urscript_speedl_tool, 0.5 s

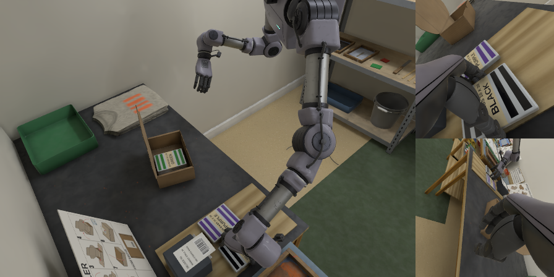R -71 806 1159, -31 94 -16, 22 -10 -97, 26, tips 15 26 124, 22 67 125, 5 67 125, -13 67 122, -32 68 109. L 58 955 427, 0 100 0, 58 0 -81, 96, tips 15 13 123, 25 -101 126, 5 -99 125, -15 -99 122, -37 -91 108. Base. Camera 978, -4 70 71, 100 6 0

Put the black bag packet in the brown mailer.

speedl(in_tool([0.000, 0.000, 0.000, 0.00, 0.00, 0.00]), a=5) # right
rq_move(185) # right
set_thumb([0.000, 0.000, 0.000]) # right
set_index([0.000, 0.000, 0.000]) # right
set_middle([0.000, 0.000, 0.000]) # right
set_ring([0.000, 0.000, 0.000]) # right
set_little([0.000, 0.000, 0.000]) # right
speedl(in_tool([-0.001, -0.005, -0.101, 0.00, 0.00, 0.00]), a=5) # left
rq_move(36) # left
set_thumb([0.000, 0.000, 0.000]) # left
set_index([0.000, 0.000, 0.000]) # left
set_middle([0.000, 0.000, 0.000]) # left
set_ring([0.000, 0.000, 0.000]) # left
set_little([0.000, 0.000, 0.000]) # left
set_base([0.000, 0.000, 0.000])
